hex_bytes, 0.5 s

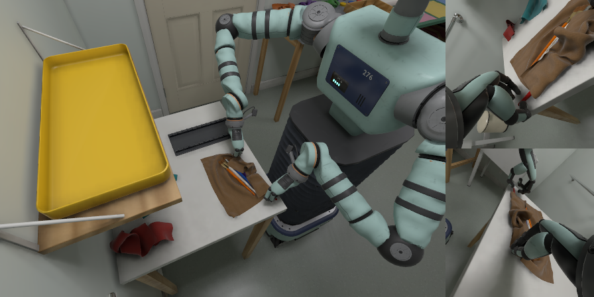R 76 697 489, 0 100 0, 7 0 -100, 0, tips 12 36 104, 18 40 105, 3 38 105. L 193 701 322, 0 100 0, 81 0 59, 9, tips 14 -24 90, 15 -55 91, 5 -37 62. Base. Camera 709, 2 80 59, 100 -3 0

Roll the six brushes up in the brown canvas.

800800800800800800FFF8008008008008008008008008008107FB878800800800E26800800800800800800800800800800800800
